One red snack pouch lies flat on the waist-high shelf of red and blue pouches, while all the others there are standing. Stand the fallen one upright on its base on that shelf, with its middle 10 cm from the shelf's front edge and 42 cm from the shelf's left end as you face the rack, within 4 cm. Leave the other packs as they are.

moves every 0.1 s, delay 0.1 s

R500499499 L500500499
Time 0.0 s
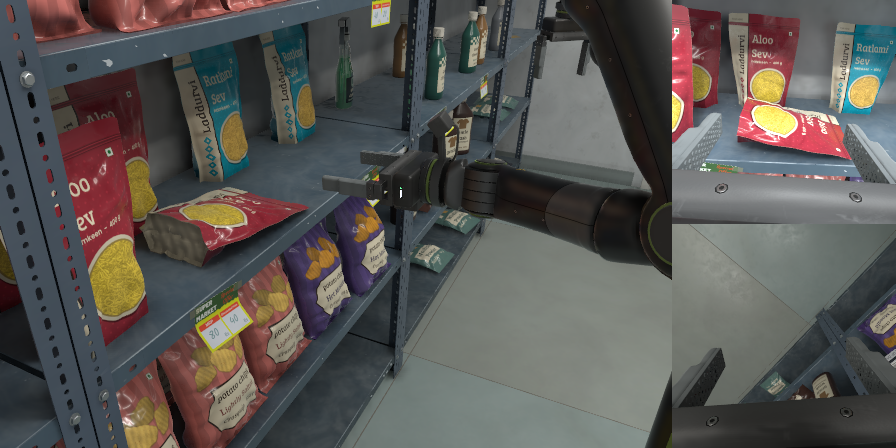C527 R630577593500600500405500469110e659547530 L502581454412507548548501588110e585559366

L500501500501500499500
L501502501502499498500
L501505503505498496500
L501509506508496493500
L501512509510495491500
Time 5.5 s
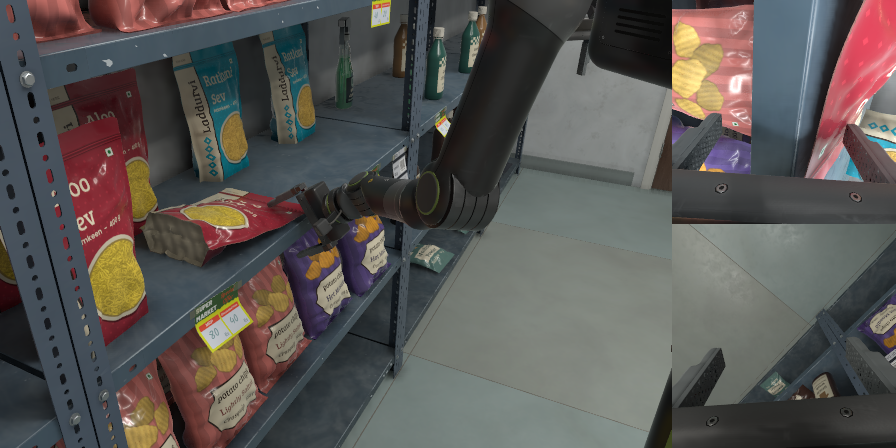C527 R630577593500600500405500469110e659547530 L473638512425555538451416524110e541580428

L501504499
L501504499
L500506499
L501499499
hold
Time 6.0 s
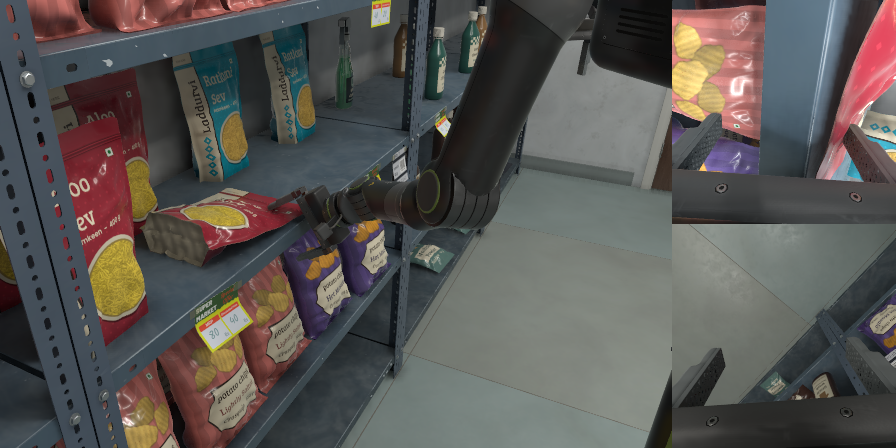C527 R630577592500600500405500469110e659547530 L473639511424553538452415523110e541579429

hold
hold
L501499499500500500500
hold
L503500498
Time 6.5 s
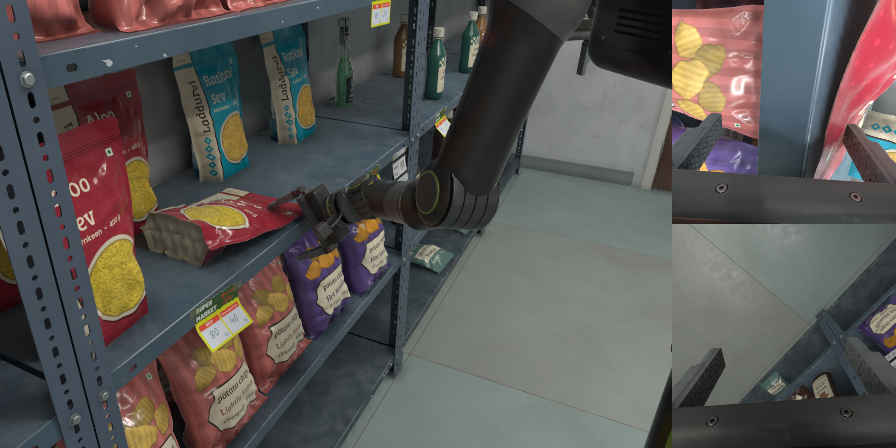C527 R630577593500600500405500469110e659547530 L473639511425554538452416524110e541580429

L506501496
L513501493
L520501488
L526501485
L528501485
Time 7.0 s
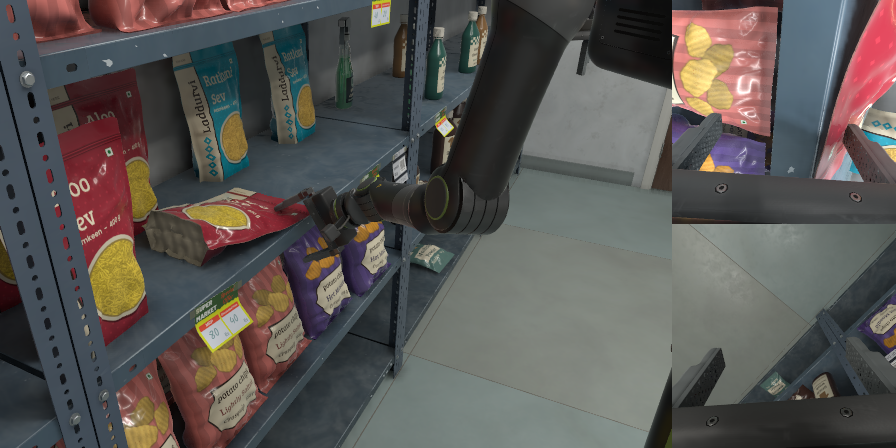C527 R630577593500600500405500469110e659547530 L478639509425554538452416524110e545581425

L527501486
L523501488
L518501491
L512501494
L507501496
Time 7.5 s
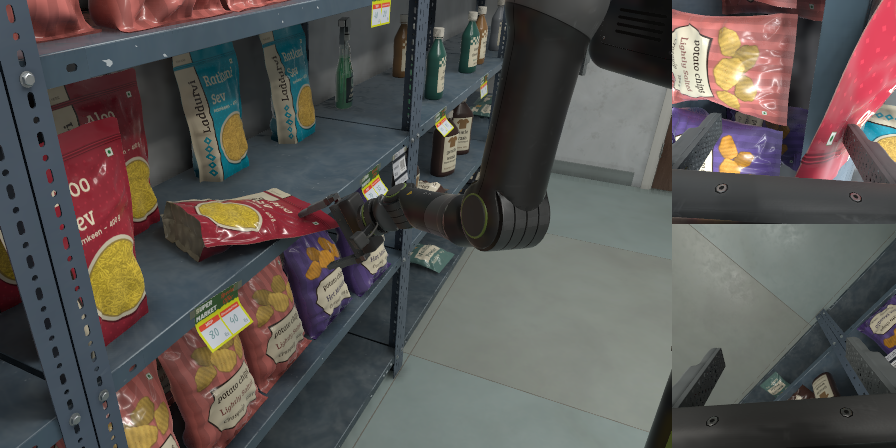C527 R630577592500600500405500469110e659547530 L489639503425554538452416524110e556582418

hold
hold
hold
hold
hold
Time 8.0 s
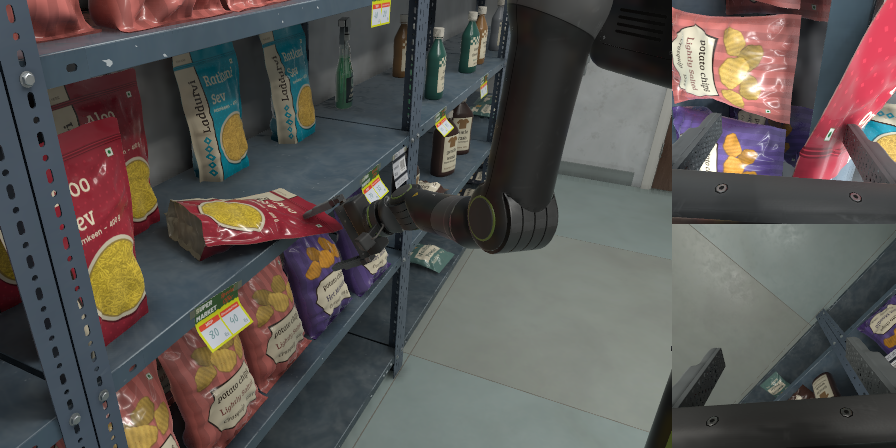C527 R630577593500600500405500469110e659547530 L492639502425554538452416524110e557582418

hold
hold
hold
hold
hold
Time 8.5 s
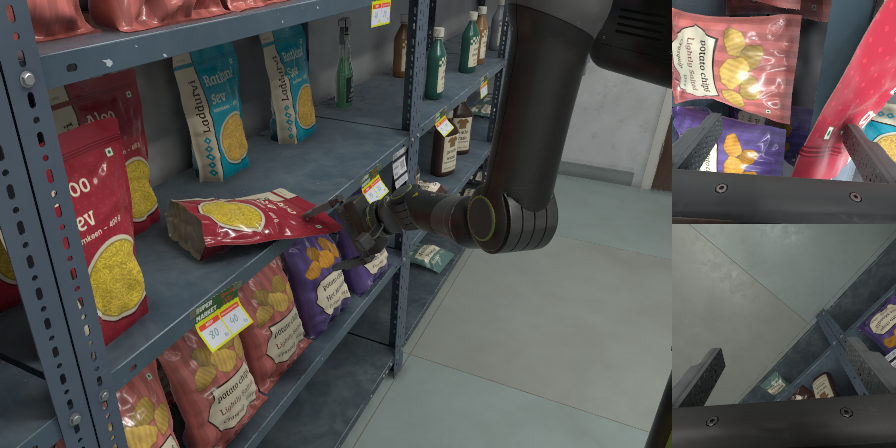C527 R630577593500600500405500469110e659547530 L492639502425554538452416524110e557582418

hold
hold
hold
hold
hold
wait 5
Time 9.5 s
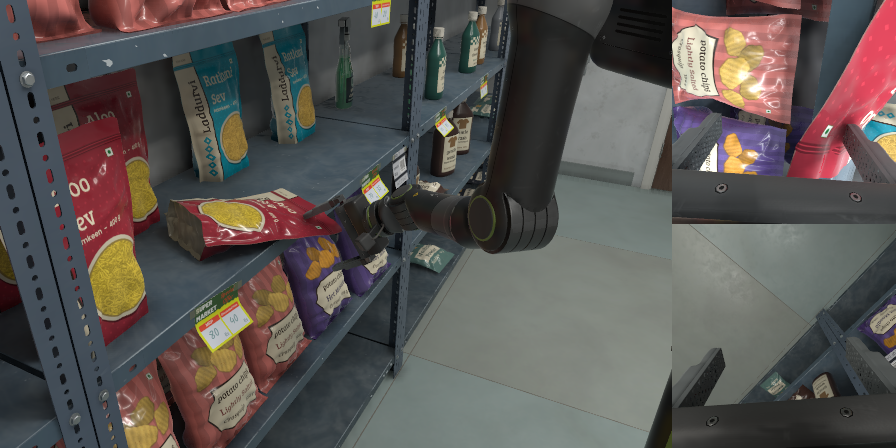C527 R630577593500600500405500469110e659547530 L492639502425554538452416524110e557582418

hold
hold
hold
hold
hold
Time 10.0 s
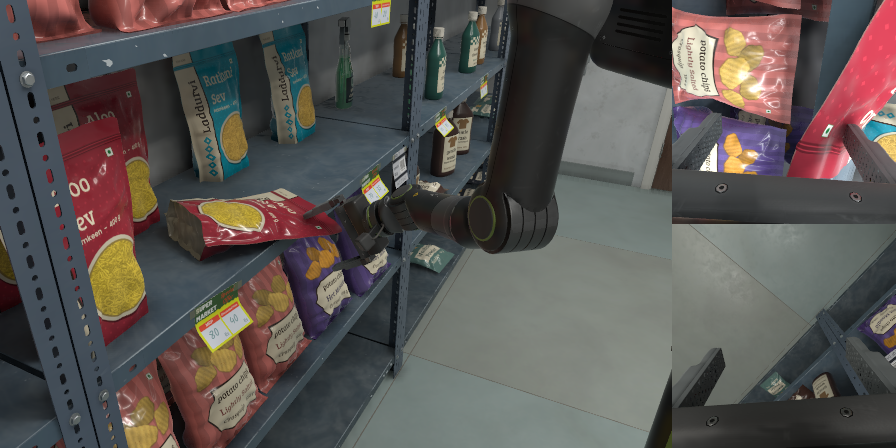C527 R630577593500600500405500469110e659547530 L492639502425554538452416524110e557582418

hold
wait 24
L497494501502500503460
L494486503504500508460
L491481504505500511460
L491478504507500513500
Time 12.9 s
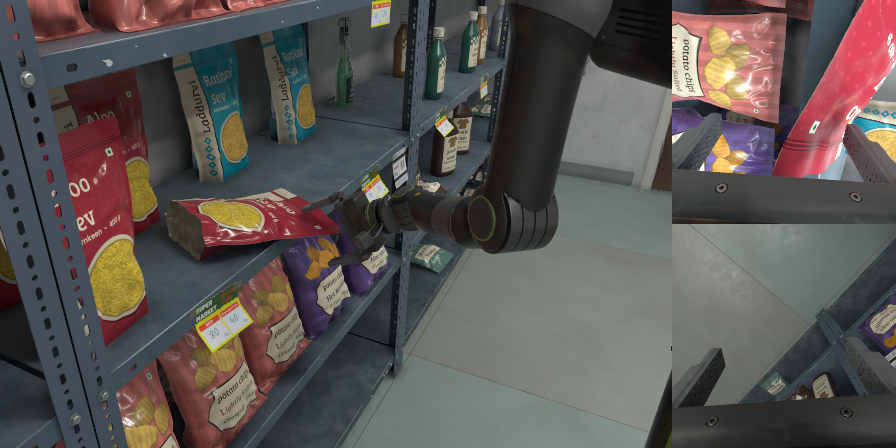C527 R630577593500600500405500469110e659547530 L490636503421547540458412521103e557582418

L492478504507500513460
L493481503506501511460
L495486502504500508460
L497492501502500505461
L499496501
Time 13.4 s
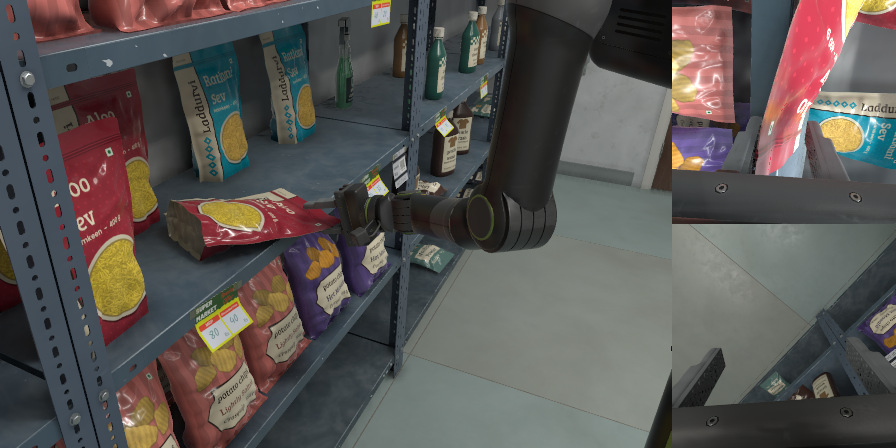C527 R630577593500600500405500469110e659547530 L486627505414527543476404512039e557582418

L500498499501500501500
L500498499501500500486
L500499499500500500500
hold
hold
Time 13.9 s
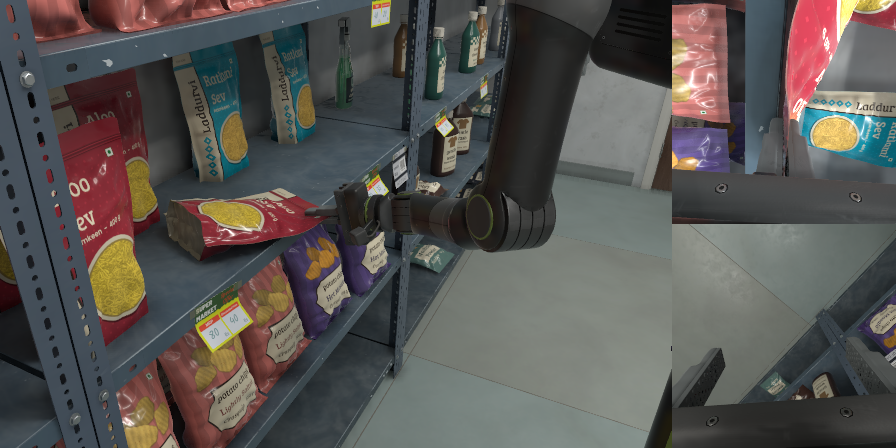C527 R630577592500600500405500469110e659547530 L485626505414525544478403511002e557582418

hold
L501497499502499499500
L500493499504498498500
L500486499507497497500
L499481498510496496500
L498476498513494495500
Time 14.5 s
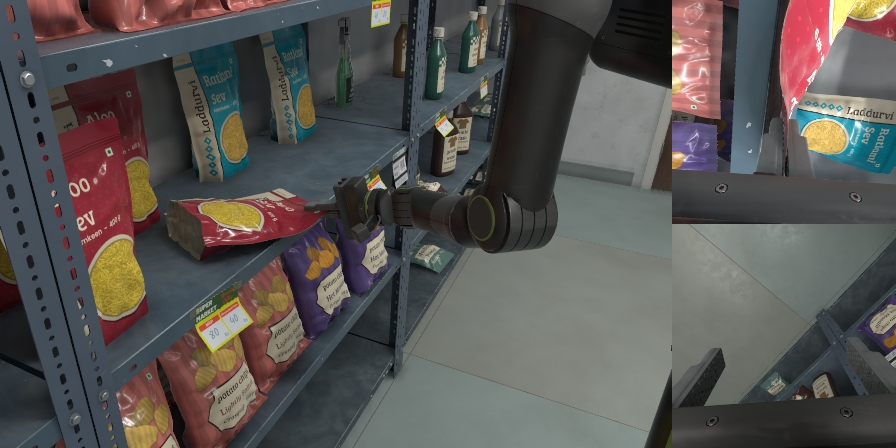C527 R630577593500600500405500469110e659547530 L485622505413524543474403503002e557582418

L497473498515493495500
L496473498516493495500
L495473498516492495500
L495473498515492495500
L494473497515492496500
